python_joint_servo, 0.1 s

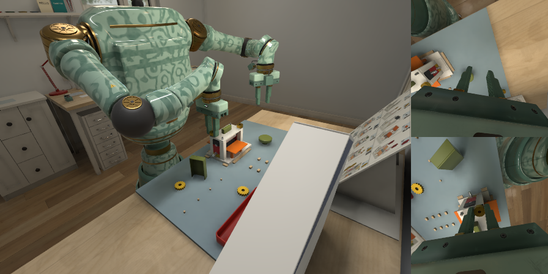R joints 71 5 -85 108 110 -125 -121, 325 44 122, 0 0 -100, -100 9 0, 23. L joints 47 71 -45 127 115 -117 -127, 369 333 161, 1 1 -100, 58 82 1, 34. Torso joints 328. Base. Camera 739 -423 450, -61 63 -49, 74 67 -7
right.servo_j([1.233, 0.091, -1.476, 1.892, 1.912, -2.189, -2.113])
right.gripper.move(0.023)
left.servo_j([0.821, 1.247, -0.793, 2.224, 2.001, -2.042, -2.209])
left.gripper.move(0.034)
torso.move(0.328)
base.move(0.000, 0.000, 0.000)

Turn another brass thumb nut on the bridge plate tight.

right.servo_j([1.279, 0.091, -1.520, 1.891, 1.901, -2.122, -1.695])
right.gripper.move(0.000)
left.servo_j([0.820, 1.247, -0.793, 2.223, 2.001, -2.042, -2.211])
